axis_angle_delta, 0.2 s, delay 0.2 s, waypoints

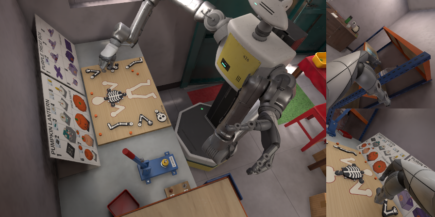R 648 -409 106, 31 16 -94, 82 45 35, 12, tips 16 31 122, 18 72 123, 6 47 80, -11 44 71. L 555 377 575, 99 -14 -3, -14 -99 7, 104, tips 9 10 133, 25 -112 135, 7 -113 135, -11 -113 131. Base. Camera 899 434 1108, -34 -40 -85, -85 51 11

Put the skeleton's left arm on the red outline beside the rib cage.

right position: 0.8 -1.3 -0.5; rotation: -0.27 0.56 0.79 4.1; gripper: 1.3; thumb: -0.1 0.0 0.0; index: 0.0 0.0 0.0; middle: 0.0 0.0 0.0; ring: 0.0 0.0 -0.1
left position: 0.0 0.1 0.0; rotation: -0.73 -0.43 -0.53 0.1
base: 0.0 0.0 0.0
